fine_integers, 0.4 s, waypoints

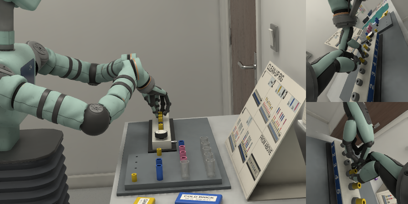R 540 44 80, 8 -2 -100, 77 64 5, 14, tips 12 25 105, 20 50 105, 5 53 105. L 518 90 87, 17 -21 -96, -62 74 -27, 0, tips 28 -64 81, 22 -69 106, 5 -34 53. Base. Camera 549 -1659 576, -2 97 -26, 100 0 -7
53987,4396,7972,12968,27752,294,1381,1181,2517,10458,2036,4993,10523,537,5324,10483,51769,8965,8715,-10373,28441,-3976,0,2783,-6450,8059,2245,-6919,10615,454,-3357,5348,0,0,0

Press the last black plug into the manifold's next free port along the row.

53819,4235,9339,12960,27740,284,3535,1281,1517,10458,2028,6329,10530,537,6266,10582,50329,11943,9411,-10378,28469,-3807,0,2778,-6637,7930,2316,-8630,10417,454,-3413,5318,-12,12,1
